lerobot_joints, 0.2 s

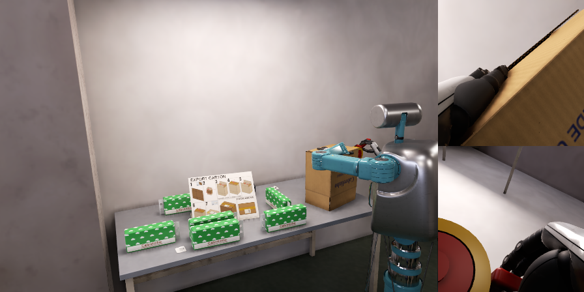R joints 49 29 83 56 88 -85 -102, 486 -669 1098, 100 -5 -1, 1 11 99, 16, tips 12 28 124, 23 57 125, 6 61 126. L joints 95 -3 -89 88 29 -59 80, 526 -205 1072, 33 -33 -88, -78 44 -45, 33, tips 55 -103 74, 27 -146 91, 5 -157 97. Torso joints 305. Base. Camera -341 1588 1607, 71 -67 -21, -69 -72 -5
{"right_j1.pos": 49.1, "right_j2.pos": 29.3, "right_j3.pos": 83.0, "right_j4.pos": 55.7, "right_j5.pos": 88.3, "right_j6.pos": -85.4, "right_j7.pos": -101.5, "right_grip.pos": 17, "right_thumb_x.pos": 12.5, "right_thumb_y.pos": 27.8, "right_thumb_z.pos": 124.1, "right_index_x.pos": 23.4, "right_index_y.pos": 57.4, "right_index_z.pos": 124.5, "right_middle_x.pos": 5.7, "right_middle_y.pos": 60.9, "right_middle_z.pos": 125.6, "left_j1.pos": 95.3, "left_j2.pos": -2.9, "left_j3.pos": -89.4, "left_j4.pos": 88.1, "left_j5.pos": 28.5, "left_j6.pos": -59.3, "left_j7.pos": 79.8, "left_grip.pos": 34, "left_thumb_x.pos": 54.9, "left_thumb_y.pos": -103.5, "left_thumb_z.pos": 74.4, "left_index_x.pos": 27.3, "left_index_y.pos": -145.7, "left_index_z.pos": 91.3, "left_middle_x.pos": 5.2, "left_middle_y.pos": -157.3, "left_middle_z.pos": 97.3, "t1.pos": 304.7, "forward.pos": 0.0, "left.pos": 0.0, "turn_left.pos": 0.0}

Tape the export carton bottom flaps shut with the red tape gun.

{"right_j1.pos": 49.3, "right_j2.pos": 29.3, "right_j3.pos": 82.9, "right_j4.pos": 55.3, "right_j5.pos": 88.3, "right_j6.pos": -85.1, "right_j7.pos": -101.5, "right_grip.pos": 1, "right_thumb_x.pos": 23.9, "right_thumb_y.pos": 53.9, "right_thumb_z.pos": 115.0, "right_index_x.pos": 22.2, "right_index_y.pos": 47.4, "right_index_z.pos": 120.4, "right_middle_x.pos": 5.1, "right_middle_y.pos": 49.2, "right_middle_z.pos": 120.6, "left_j1.pos": 95.0, "left_j2.pos": -3.3, "left_j3.pos": -90.0, "left_j4.pos": 87.4, "left_j5.pos": 29.3, "left_j6.pos": -59.2, "left_j7.pos": 79.3, "left_grip.pos": 19, "left_thumb_x.pos": 59.0, "left_thumb_y.pos": -102.6, "left_thumb_z.pos": 74.5, "left_index_x.pos": 26.3, "left_index_y.pos": -143.2, "left_index_z.pos": 95.6, "left_middle_x.pos": 3.2, "left_middle_y.pos": -150.6, "left_middle_z.pos": 105.7, "t1.pos": 304.4, "forward.pos": 0.1, "left.pos": 0.1, "turn_left.pos": 0.0}
